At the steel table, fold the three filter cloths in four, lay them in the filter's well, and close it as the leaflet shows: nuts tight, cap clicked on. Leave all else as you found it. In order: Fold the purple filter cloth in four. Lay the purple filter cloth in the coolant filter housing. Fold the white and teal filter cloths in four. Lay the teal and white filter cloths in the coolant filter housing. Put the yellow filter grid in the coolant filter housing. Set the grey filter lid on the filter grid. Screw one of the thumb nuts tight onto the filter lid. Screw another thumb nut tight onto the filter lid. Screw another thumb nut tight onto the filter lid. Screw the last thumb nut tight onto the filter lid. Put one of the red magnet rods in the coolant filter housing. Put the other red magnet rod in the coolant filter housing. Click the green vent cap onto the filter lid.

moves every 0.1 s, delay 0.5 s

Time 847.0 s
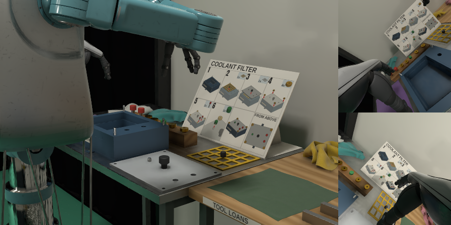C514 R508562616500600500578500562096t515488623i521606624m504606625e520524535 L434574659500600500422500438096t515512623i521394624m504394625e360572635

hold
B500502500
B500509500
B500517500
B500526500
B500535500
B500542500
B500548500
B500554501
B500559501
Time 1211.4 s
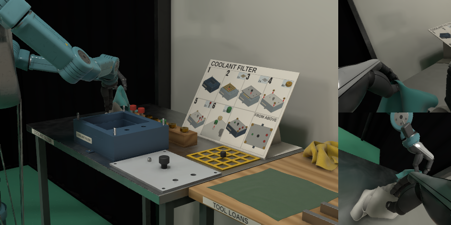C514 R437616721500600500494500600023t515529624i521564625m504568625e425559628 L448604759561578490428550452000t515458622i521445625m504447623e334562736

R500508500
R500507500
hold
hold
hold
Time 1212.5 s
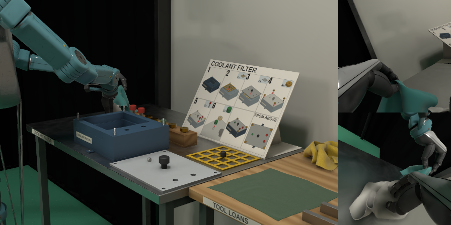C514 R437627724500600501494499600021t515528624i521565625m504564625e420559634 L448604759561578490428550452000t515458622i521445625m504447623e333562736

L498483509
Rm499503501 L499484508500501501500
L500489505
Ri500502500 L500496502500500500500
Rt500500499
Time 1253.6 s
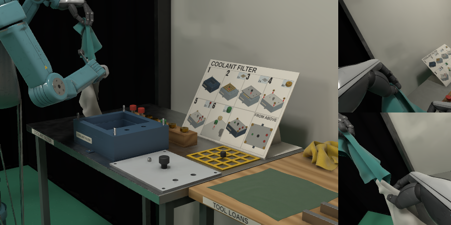C514 R419583728436533569573499568000t522545622i523560626m505557624e407576610 L417531736551585488420542458000t505459623i519459621m505445627e324551752

L499493501
hold
hold
hold
hold
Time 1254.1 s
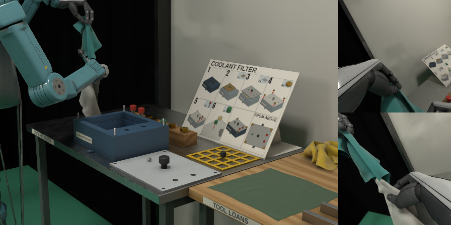C514 R419583728436532570573498568000t524545622i523561626m505556623e407576610 L417530736551585488420542458000t505459623i520459621m505445627e325550752

hold
hold
hold
hold
L499489501
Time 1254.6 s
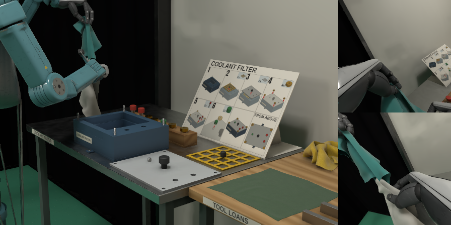C514 R419583728436532570573498568000t524545622i523561626m505556623e407576610 L417530736551585488420542458000t505459623i520459621m505445627e325550752

L499486502
L499487502
Rt494517492i497480492
hold
L498491501
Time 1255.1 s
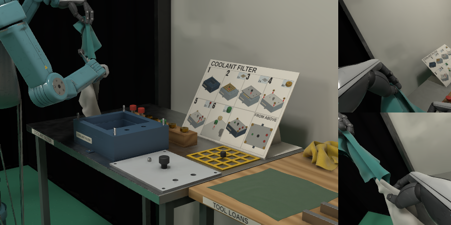C514 R419583728436532570573498568000t524545622i523561626m505556623e407576610 L417530736551585488420542458000t505459623i520459621m505445627e325550752

hold
hold
hold
L499487502
L499484502
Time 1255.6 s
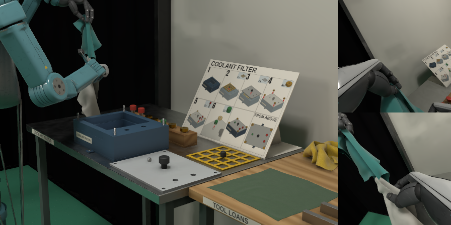C514 R419582728436532570573498568000t526547621i522561626m505556623e407576610 L418529736551585488420542458000t505459623i520459621m505445627e326549753

L498485502
Lm500513493
hold
hold
L499490501
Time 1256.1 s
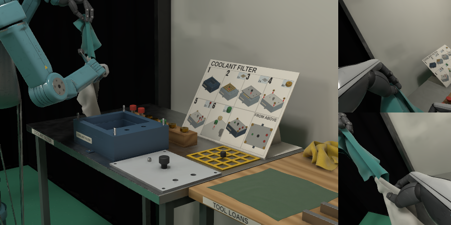C514 R419582728436532570573498568000t527547621i522561626m505555623e407576610 L418528736550586488420542458000t505460623i520460621m505445627e326549753

hold
hold
L498487502
L498483502
L499483502t513470487
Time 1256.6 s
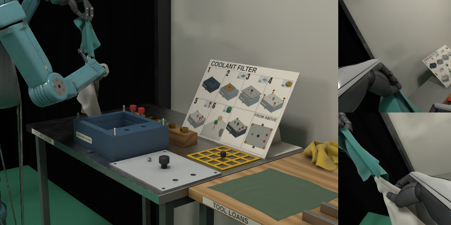C514 R419582728436532570573498568000t527548621i522562626m505555623e407576611 L417527736550586488420542458000t505460623i520460621m505445627e327548753

hold
Rt490513494
hold
hold
hold
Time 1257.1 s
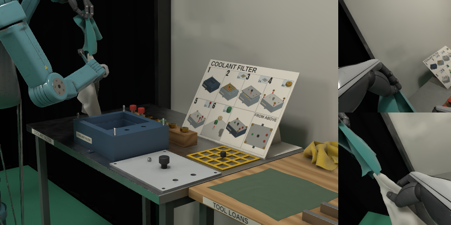C514 R419583728436532570573498568000t528549620i522561626m505554623e407576610 L417524737551585488420542458000t505459623i520461620m505445627e327547753

hold
L498492501
L498488501
L498485501
L499486501
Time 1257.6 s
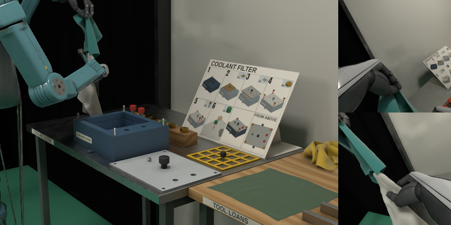C514 R419582728436532570573498568000t529549620i522561626m505554622e407576610 L418524737551585488420542458000t505459623i520461620m505445627e328547754

hold
hold
hold
hold
hold
